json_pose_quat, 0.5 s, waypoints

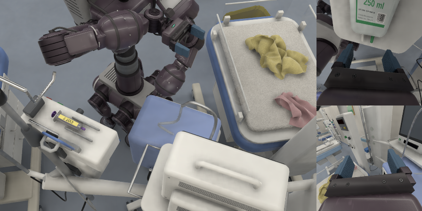R 534 -161 729, 100 1 0, 1 -100 0, 87. L 403 -216 81, -1 0 -100, 38 -93 0, 76. Camera 829 -775 1507, -28 39 -88, 80 60 1
{"right": {"position": [0.534, -0.161, 0.729], "rotation": [0.004, -0.708, -0.003, -0.706], "gripper": 0.087}, "left": {"position": [0.403, -0.216, 0.081], "rotation": [0.000, 0.981, 0.192, -0.007], "gripper": 0.076}}

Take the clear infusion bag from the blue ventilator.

{"right": {"position": [0.533, -0.160, 0.730], "rotation": [0.004, -0.707, -0.003, -0.707]}, "left": {"position": [0.395, -0.212, 0.009], "rotation": [0.002, 0.982, 0.191, -0.005]}}
